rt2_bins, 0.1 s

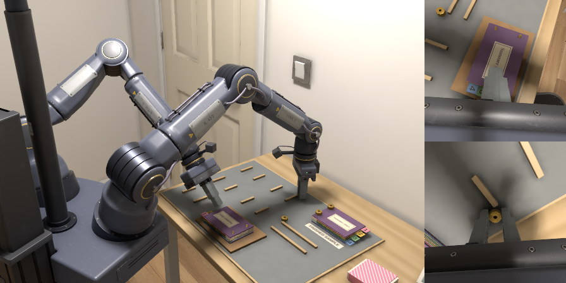R 566 -428 24, 0 0 -100, 81 59 0, 18. L 311 -269 80, -9 -64 -77, -99 13 0, 0. Base. Camera -619 -853 805, 76 49 -44, 53 -85 -2

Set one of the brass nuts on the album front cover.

0 128 128 137 128 128 128 234 128 128 128 128 128 128 254 128 128 128
